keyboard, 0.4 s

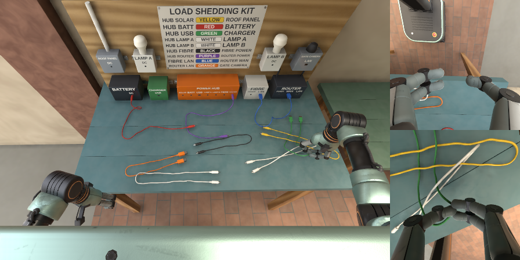R 484 744 339, 0 100 0, 90 0 -44, 0, tips 0 -6 129, 12 2 130, -12 3 130. L -344 740 138, 0 100 0, -100 0 0, 36, tips 0 27 129, 12 -26 131, -12 -26 131. Base. Head 0 58. Camera 817, 0 85 52, 100 0 0

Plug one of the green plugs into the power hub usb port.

R> d22 r57 w49 i1
